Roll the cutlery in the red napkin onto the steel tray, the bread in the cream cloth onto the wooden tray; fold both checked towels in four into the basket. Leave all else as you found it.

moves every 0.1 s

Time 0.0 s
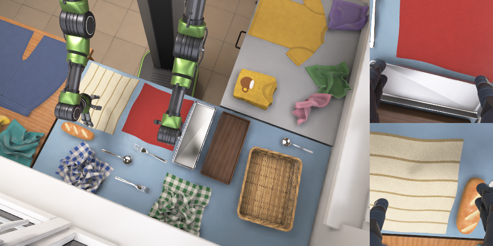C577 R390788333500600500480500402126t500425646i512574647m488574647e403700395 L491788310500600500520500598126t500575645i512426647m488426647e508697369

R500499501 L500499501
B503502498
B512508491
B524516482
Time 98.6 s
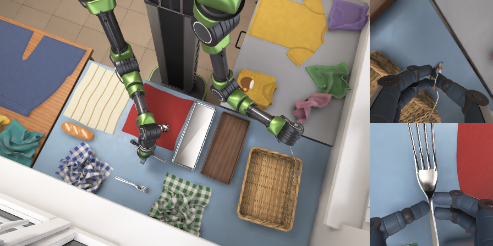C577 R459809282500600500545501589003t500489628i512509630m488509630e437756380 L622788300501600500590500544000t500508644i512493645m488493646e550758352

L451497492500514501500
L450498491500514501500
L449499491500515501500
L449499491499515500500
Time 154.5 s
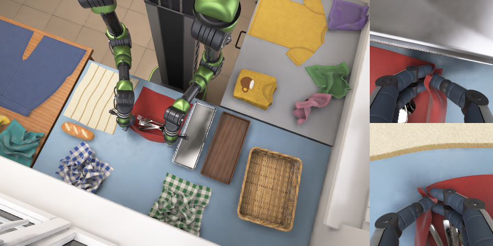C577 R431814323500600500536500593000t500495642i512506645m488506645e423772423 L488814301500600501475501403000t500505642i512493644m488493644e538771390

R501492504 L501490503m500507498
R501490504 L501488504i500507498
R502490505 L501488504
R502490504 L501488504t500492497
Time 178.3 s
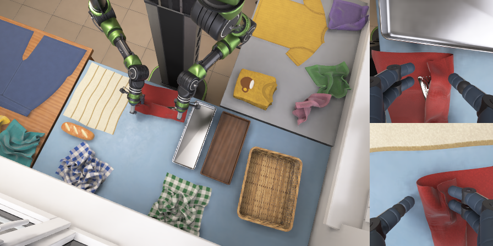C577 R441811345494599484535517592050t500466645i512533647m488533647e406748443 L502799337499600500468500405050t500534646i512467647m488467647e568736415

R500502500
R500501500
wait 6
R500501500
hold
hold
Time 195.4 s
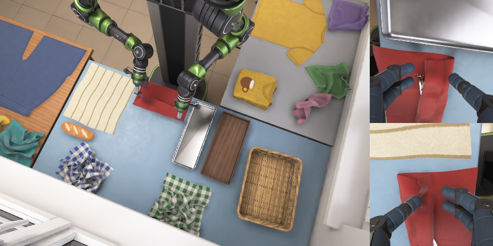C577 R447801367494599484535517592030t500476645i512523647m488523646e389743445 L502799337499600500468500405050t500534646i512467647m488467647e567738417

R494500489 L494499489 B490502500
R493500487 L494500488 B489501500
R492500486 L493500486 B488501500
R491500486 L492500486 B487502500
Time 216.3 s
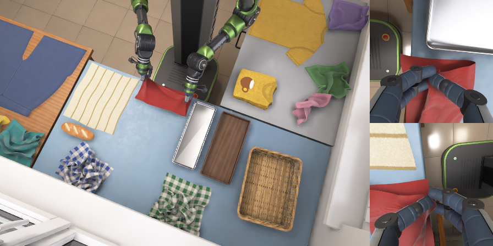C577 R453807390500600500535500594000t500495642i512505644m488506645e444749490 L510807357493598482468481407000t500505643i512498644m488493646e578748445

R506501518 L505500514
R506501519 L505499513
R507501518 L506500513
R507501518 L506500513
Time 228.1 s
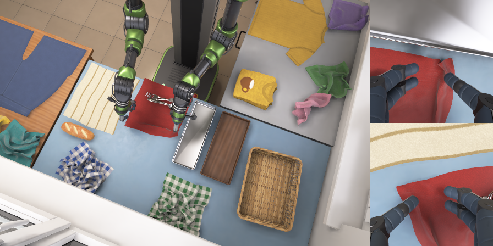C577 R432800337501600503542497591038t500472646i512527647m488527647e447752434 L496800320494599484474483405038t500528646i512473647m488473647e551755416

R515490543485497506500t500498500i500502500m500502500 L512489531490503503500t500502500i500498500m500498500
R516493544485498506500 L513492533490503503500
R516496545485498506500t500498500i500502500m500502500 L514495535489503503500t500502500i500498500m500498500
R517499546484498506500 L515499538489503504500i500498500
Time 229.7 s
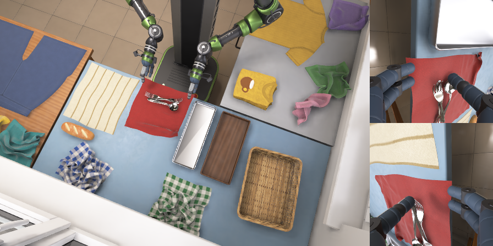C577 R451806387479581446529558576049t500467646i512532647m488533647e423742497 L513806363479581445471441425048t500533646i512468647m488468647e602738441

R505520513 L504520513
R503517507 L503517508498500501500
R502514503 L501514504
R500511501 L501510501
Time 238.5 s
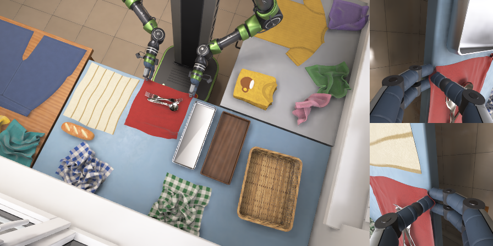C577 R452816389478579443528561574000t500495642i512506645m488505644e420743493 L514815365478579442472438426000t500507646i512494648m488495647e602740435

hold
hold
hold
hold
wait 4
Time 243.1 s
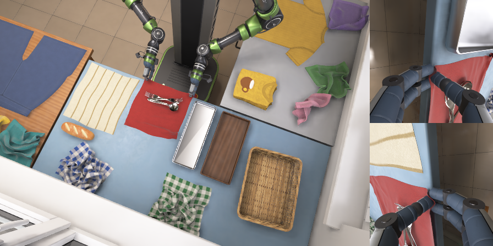C577 R452815389478579443528561574000t500495642i512506645m488505644e420743493 L514815365478579442472438426000t500507646i512495648m488495647e602740435

R499495500 L500495501t500491496i500509496m500508497
R499495500 L500495500t500490496i500510496m500509497
R500495499 L500495499t500489495m500510496
R500493499 L500493498i500511496
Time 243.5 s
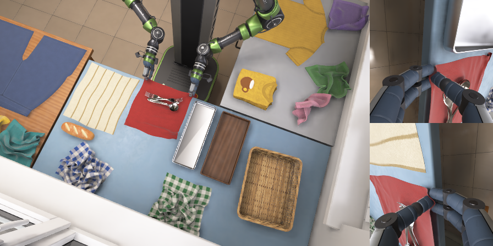C577 R452813389478579443528561574000t500495642i512506645m488505644e420743494 L514813365478579442472438426000t500507646i512495648m488496648e603739435

R499491498 L499492497t500488494i500512495m500510495
R499490498 L499490497t500487494m500511495
R499491497 L499490497t500486493i500512494m500512494
R499493498 Lt500485493i500513494
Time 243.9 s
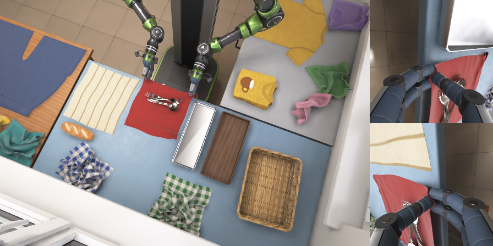C577 R451810388478579443528561574000t500495642i512506645m488505644e420742495 L514810364478579442472438426000t500507646i512495648m488496647e603739437

L499496498t500484492i500514493m500513494
L499498499
Lt500483491i500515492m500514493
Lt500482491m500515493
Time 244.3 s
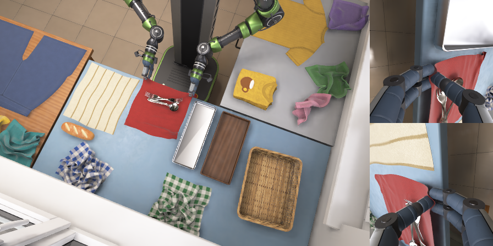C577 R451809388478579443528561574000t500495642i512506645m488505644e421742496 L513809364478579442472438426000t500507646i512496648m488496647e603739437

Li500516492
hold
hold
hold
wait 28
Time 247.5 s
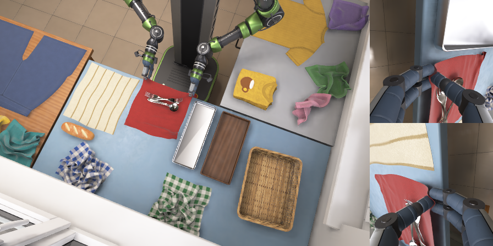C577 R451809388478579443528561574000t500495642i512506645m488505644e421742496 L513809364478579442472438426000t500507646i512496648m488496647e603739437

hold
hold
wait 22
R500498500501500500500 L500498500502500499500
R500496499502500500500 L500496499503500499500
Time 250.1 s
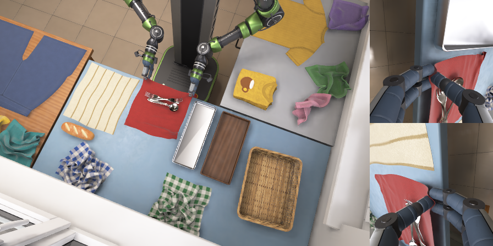C577 R451809388478579443528561574000t500495642i512506645m488505644e421742496 L513809364478579443472439426000t500507646i512496648m488496647e602739437

R499493498505500499500 L500494498506500498500
R498491496507500498500 L500491496508500497500
R497490494509500497500 L499489494509500497500
R496490492509500496500 L497488491510500497500
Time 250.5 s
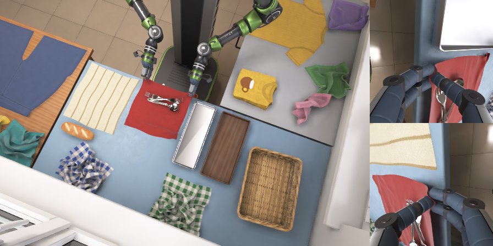C577 R451807387480583448530555578000t500495642i512506645m488505644e424742498 L513807363481584449470445422000t500507646i512496648m488496647e600739443

R496490489510500496500 L496489489510499497500
R495490487510500496500 L495489486510499497500
R494490485510500496500 L495490485509499497500
R494491483509500496500 L494491483509500497500
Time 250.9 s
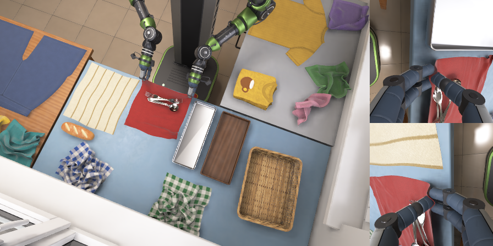C577 R450804383483589458532545583000t500495642i512506645m488505644e432744499 L512804360484589458470455416000t500507646i512496648m488496647e593741448

R493492481509500496500 L493492481510500497500
R492493480509501496500 L492493480510499497500
R492494479509501496500 L492493479510499497500
R492495478509501496500 L491495479510499497500
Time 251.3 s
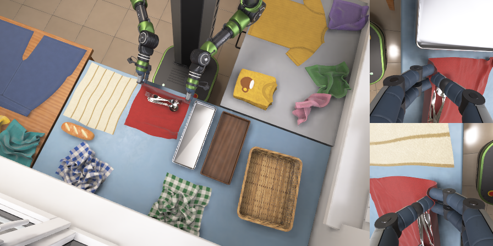C577 R447802377487594467534535587000t500495642i512506645m488505644e441747494 L510802354488594468469465411000t500507646i512496648m488496647e583745448

R492497478510501496500 L491497478510499497500
R492498479510501496500 L491498478510498497500
R492500480510501496500 L492499477510498497500
R492501481510501496500 L492500477510498496500
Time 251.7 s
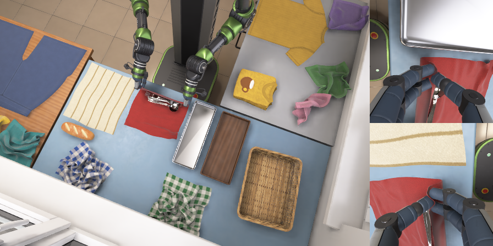C577 R445802371491597477537524590000t500495642i512506645m488505644e446751485 L507802347491597478470476408000t500507646i512496648m488496647e573750442

R492502482510501496500 L492502478510498496500
R493503482510501496500 L492503478510497496500
R493504483509501496500 L492503480510497497500
R494505484509501496500 L493504481510497497500
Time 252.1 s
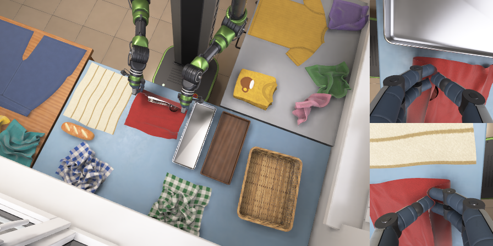C577 R443803366495599487538514591000t500495642i512506645m488505644e449754474 L505802341495599487471486405000t500507646i512496648m488496647e564754432

R495505486509502497500 L493506483510497497500
R495506488510502497500 L494507484510496496500
R496507489510502497500 L495507486510496496500
R496507491510502496500 L496507488510496496500
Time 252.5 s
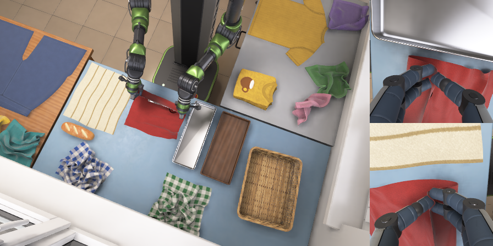C577 R441805361499600499541502591000t500495642i512506645m488505644e450755464 L502805335500600499475499403000t500507646i512496648m488496647e556755423

R497508493510502496500 L497508491509496496500
R497508495509502496500 L498508493509496496500
R498507496508502497500 L499508495508496497500
R499506497506501498500 L499506497506497497500
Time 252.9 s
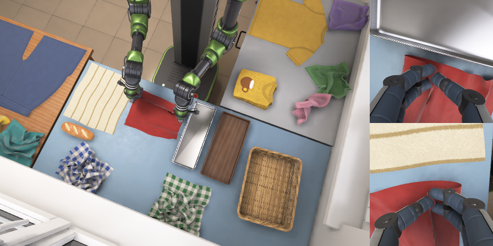C577 R440808359503600509542491590000t500495642i512506645m488505644e450755456 L502808332503599509479510403000t500507646i512496648m488496647e551755416

R499504499504501499500 L500503499504498498500
L500501500
hold
hold
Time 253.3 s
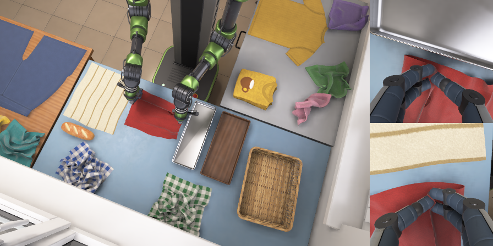C577 R440809359505599512543487589000t500495642i512506645m488505644e449755454 L501809332505599513481514403000t500507646i512496648m488496647e550755414

hold
R500500500 L500500499
R500501499 L499501497
R500502497 L498503495
R499504495 L497504493
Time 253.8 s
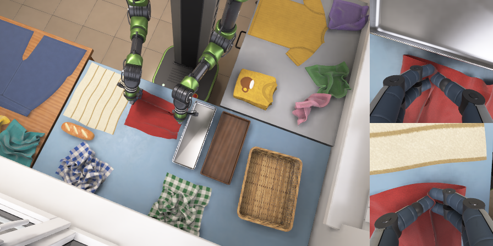C577 R440809358504599512543487589000t500495642i512506645m488505644e449755453 L501809332505599513481514403000t500507646i512496648m488496647e549755413

R499504495501500499500 L496504493501500500500
R499505495502501499500 L496505494502499499500
R499504495504501499500 L497505495503499499500
R499504496505502499500 L498505496504498498500
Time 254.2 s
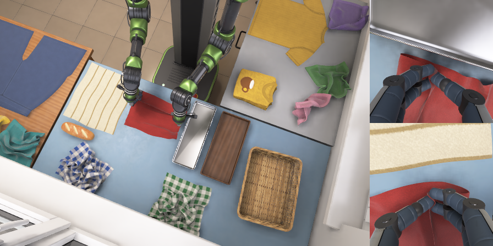C577 R440811356505599514544485589000t500495642i512506645m488505644e449755450 L500811329506599515482516403000t500507646i512496648m488496647e548755410

R499504497506502498500 L498505496505498498500
R499504497506502498500 L498505497505498497500
R500503497506502498500 L498504497505498498500
R500503498 L499503499504498498500
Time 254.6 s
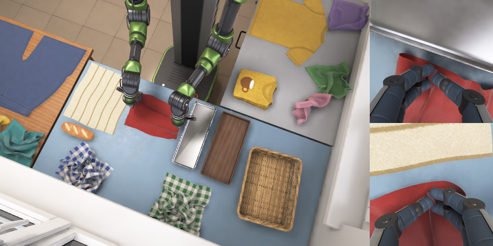C577 R440813355508598521545478587000t500495642i512506645m488505644e449755446 L499812328508598520484521404000t500507646i512496648m488496647e545754406

R500501499503501499500
L500501500
hold
hold
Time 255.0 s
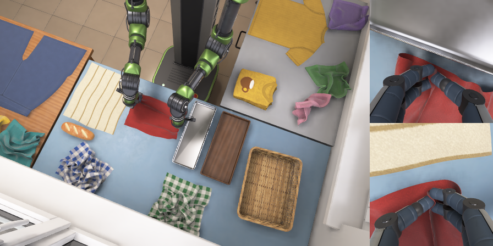C577 R440813355509597523545475586000t500495642i512506645m488505644e449754444 L499813328508597523486524404000t500507646i512496648m488496647e544754405

hold
Rt500507497i500493497m500495498 L500499500t500484492i500514493m500512494
R500499499 Lt500491495i500507496m500506496
R499499499t500503499i500496498m500498499 L500499499t500503499i500496499m500495499
R499499498t500495502i500503501m500504501 L500499498t500502500i500497499m500496500
R499499498t500490503i500508502m500509502 L499499498t500510500i500489499m500488500
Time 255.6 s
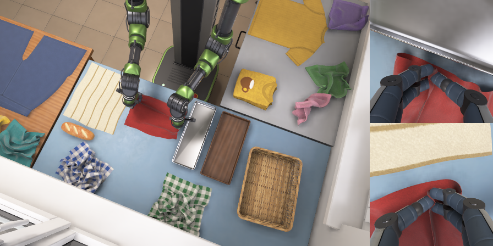C577 R439813355509597523546475586000t500494643i512506645m488506645e449754443 L499813327508597523486524404000t500509645i512494647m488494646e544754404

R499499497t500490503i500509502m500509502 L499498497t500505500i500494499m500494500
R499499498t500490502i500510501m500510501 L499498497t500509500i500490500m500490500
R499499498t500495501i500505500m500505501 L499498497t500503500i500496500m500496500
R499496498t500495500i500505500m500505500 L499496498t500506500i500493501m500494500
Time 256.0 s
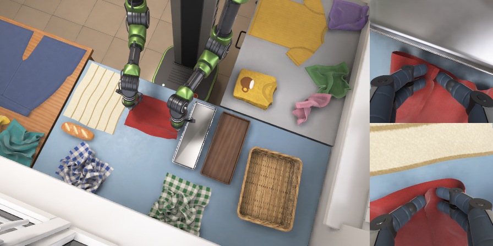C577 R439813354509597523546475586015t500484646i512515647m488515646e448754442 L499813326508597523486524404013t500516645i512486646m488486647e543754403

R499493498t500496500i500504500m500504500 L499493498
R499488498 L499488498t500504500i500496500m500496500
R499484497t500497500i500503500m500503500 L499484497t500503500i500497500m500496500
R498483491m500502500 L497483494
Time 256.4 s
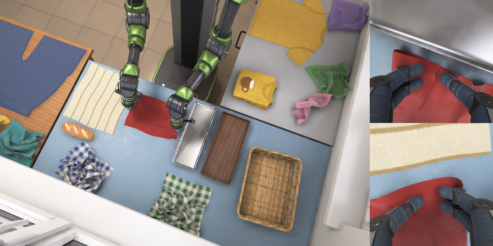C577 R439810353509597523546475586024t500479646i512520647m488520646e448754441 L498810325508597523486524404024t500521645i512480647m488480647e543754402

R497483484501500500500t500498500i500502500m500502500 L496484489501500499500t500502500i500498500
R495485473 L493487482502500499500
R494487465502501499500t500498500i500502500m500502500 L491489476503500499500t500502500i500498500m500498500
R493488459503501499500 L490490473503499499500m500499500
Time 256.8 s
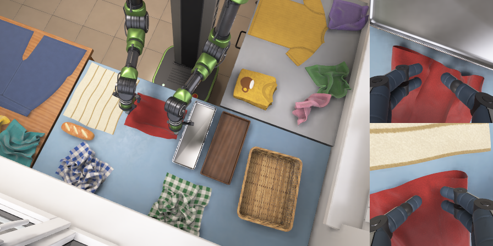C577 R437805346509597524546474585028t500477646i512522647m488522647e448752433 L496806320509597524486525404028t500523646i512478647m488478647e540752397

R493488456503501499500t500498500i500502500m500502500 L490490472503499499500t500502500i500498500m500498500
R493488456503501499500t500499500 L490490471t500501500
R493488457t500499500 L490491472502500499500t500501500
R494490463502501499500 L491492476502500499500i500499500
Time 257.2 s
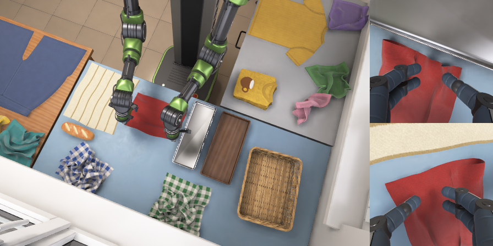C577 R435802332510596528546471584031t500475646i512523647m488523647e446746417 L493803311510596527487528405031t500525646i512477647m488476647e534748387

R495492471 L493493481
R497494482 L496495488501499499500
hold
hold
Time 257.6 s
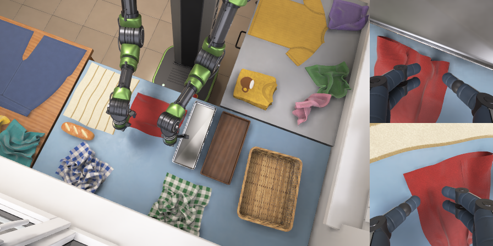C577 R434800324511595529546469583032t500475646i512524647m488524647e445742409 L491801306511595529488530405032t500525646i512476647m488476647e531745382

R500499500
L500499501
hold
Lt500499500i500501500m500501500
L500501500498500501500
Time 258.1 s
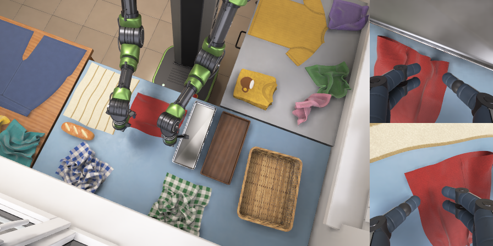C577 R434800324511595529547469583032t500475646i512524647m488524647e445742409 L491801306511595529488530405032t500525646i512476647m488476647e531745381

L500503500495500502500
L500506499492500503500t500495499i500504499m500503499
L500508498489500504500t500497500i500503500m500503500
L500510498488500504500t500497499i500503499
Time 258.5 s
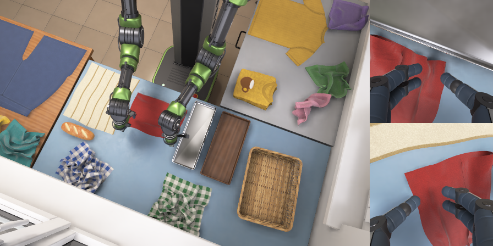C577 R434800324511595529547469583032t500475646i512524647m488524647e445742409 L491803305509597524488525404027t500522645i512478646m488478646e533747384

L500511497487499505500t500493498i500506499m500506499
L501511498487499505500t500499500i500500501m500500501
L501511498487499505500t500496499i500503499m500503499
L500511498488500505500t500500502i500501501m500502501
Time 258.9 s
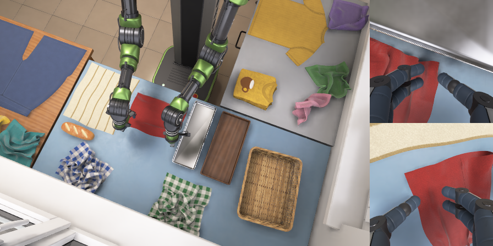C577 R434800324511595529547469583032t500475646i512524647m488524647e445742409 L491807304503600509488509401020t500518644i512481646m488481646e536750391

L500511499490500504500t500498500i500503499m500503499
L500510499t500493497i500507498m500507498
L501510500t500498500i500501500m500502500
L500510501t500494498i500504499m500505499
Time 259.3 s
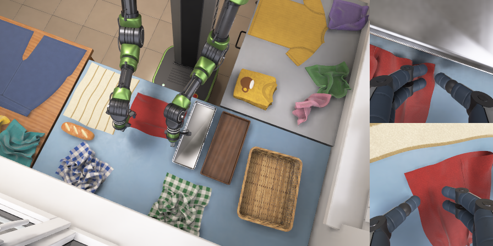C577 R434800324511595529547469583032t500475646i512524647m488524647e445742409 L491810303500600500487500401010t500513643i512486645m488486645e538751394

L501510501t500502501i500499501m500499501
L500509501t500504502i500498501m500498501
L501507501t500505502
hold
